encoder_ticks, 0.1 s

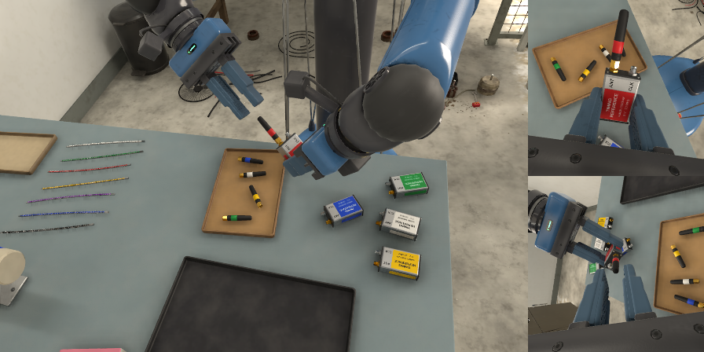R joints 14 -12 119 48 -86 167, 448 -139 176, 44 65 -61, 25 -75 -61, 20. L joints -18 27 65 37 -102 78, 494 -55 109, -35 -51 -79, -82 57 0, 34. Torso joints 751. Camera 875 -1 542, -61 -19 -77, -15 98 -12
2211,1917,3404,2595,1070,3949,20,1847,2357,2788,2471,885,2936,34,751

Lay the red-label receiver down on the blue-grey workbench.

2179,1923,3374,2587,1109,3949,20,1847,2357,2788,2471,885,2936,0,751
